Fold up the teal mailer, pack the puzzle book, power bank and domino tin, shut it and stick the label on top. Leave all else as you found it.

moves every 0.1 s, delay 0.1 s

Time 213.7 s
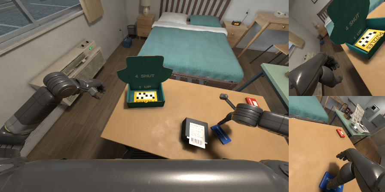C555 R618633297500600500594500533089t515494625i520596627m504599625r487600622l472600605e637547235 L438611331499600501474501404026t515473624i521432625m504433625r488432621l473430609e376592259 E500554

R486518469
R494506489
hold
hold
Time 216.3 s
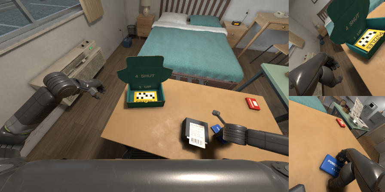C555 R613648286500600500595500532069t515505624i521592625m504586625r487589622l472594608e637553238 L438611331499600501474501404026t515473624i521432625m504433625r488432621l473430609e376592259 E500554

Rt500504500i500494500m499500500r500495500l500490502
Rt500498500i500495500m500502500r500499500l500492501
Rt501516498i499493499m500495499r500498499l500492500
Rt502534493i499483498m501489498r501496499
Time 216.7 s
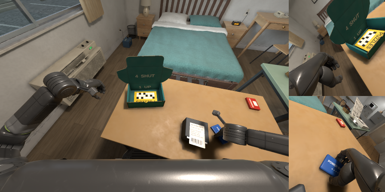C555 R613648286500600500595500532057t515510624i521581625m504582625r487581622l472584609e637552238 L438611331499600501474501404026t515473624i521432625m504433625r488432621l473430609e376592259 E500554

Rt504548485i499477496m500486497r501493499
Rt503544487
Rt503542487i500476495m500486497r500494499l500497500
Rt501536490i500479496m501487497
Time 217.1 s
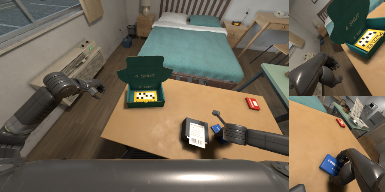C555 R613648286500600500595500532052t516514624i521581625m504581625r488580622l473579609e637553238 L438611331499600501474501404026t515473624i521432625m504433625r488432621l473430609e376592259 E500554

Rt500529493i500483497m501490498r500496500
Rt499521496i500487498m500492499r500497500
Rt499515498i500490499m500494499r500498500
Rt498512499i500493500m500495500
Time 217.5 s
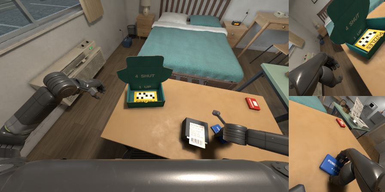C555 R613648286500600500595500532052t516513624i521580625m504580625r487580622l473576609e637552238 L438611331499600501474501404026t515473624i521432625m504433625r488432621l473430609e376592259 E500554

Rt498510499i500494500
Rt499512499
R499500500t500519498i500491499m500494499
Rt501527495i500487498m500492498r500497500
Rt501529495i500486498m500491498r500496500
